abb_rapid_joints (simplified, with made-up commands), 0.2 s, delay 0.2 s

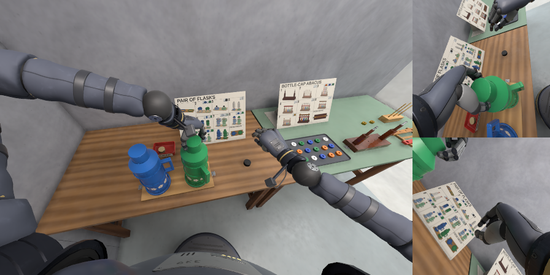R joints 13 60 -39 126 -22 -21 59, 525 -177 1036, 74 19 -65, 47 54 70, 1, tips 15 35 124, 16 59 125, 6 44 74, -10 40 66, -21 39 60. L joints 121 38 -124 124 77 -43 51, 450 79 1074, -8 6 -99, -76 64 10, 55, tips 14 -12 124, 24 -82 125, 6 -82 125, -10 -43 56, -22 -42 51. Torso joints 774. Base. Camera 127 6 1482, 65 5 -75, 7 -100 0
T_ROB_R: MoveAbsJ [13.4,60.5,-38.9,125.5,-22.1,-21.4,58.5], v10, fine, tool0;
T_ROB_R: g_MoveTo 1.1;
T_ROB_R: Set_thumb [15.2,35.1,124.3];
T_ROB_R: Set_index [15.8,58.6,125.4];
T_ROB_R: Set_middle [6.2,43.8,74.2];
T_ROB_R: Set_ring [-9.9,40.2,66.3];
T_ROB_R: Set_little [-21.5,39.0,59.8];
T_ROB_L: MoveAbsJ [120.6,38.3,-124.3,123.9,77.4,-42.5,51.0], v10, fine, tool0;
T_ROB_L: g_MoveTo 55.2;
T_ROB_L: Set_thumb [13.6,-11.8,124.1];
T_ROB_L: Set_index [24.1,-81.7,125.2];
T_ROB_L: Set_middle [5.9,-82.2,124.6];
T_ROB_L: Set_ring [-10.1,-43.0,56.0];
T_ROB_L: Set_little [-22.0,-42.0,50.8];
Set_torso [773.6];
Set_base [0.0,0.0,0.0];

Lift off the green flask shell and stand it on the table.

T_ROB_R: MoveAbsJ [13.7,60.6,-39.1,125.4,-21.8,-21.3,58.5], v10, fine, tool0;
T_ROB_R: Set_thumb [15.2,35.2,124.3];
T_ROB_R: Set_index [15.7,59.4,125.9];
T_ROB_R: Set_middle [6.2,43.4,74.4];
T_ROB_R: Set_ring [-10.0,39.7,66.3];
T_ROB_R: Set_little [-20.8,38.6,59.3];
T_ROB_L: MoveAbsJ [119.4,27.4,-120.2,125.2,71.0,-69.3,107.5], v300, fine, tool0;
T_ROB_L: g_MoveTo 40.3;
T_ROB_L: Set_thumb [19.7,-47.7,116.1];
T_ROB_L: Set_index [21.6,-63.0,122.4];
T_ROB_L: Set_middle [6.1,-64.7,120.8];
T_ROB_L: Set_ring [-10.2,-43.2,55.9];
T_ROB_L: Set_little [-21.6,-42.0,50.7];
Set_torso [772.7];
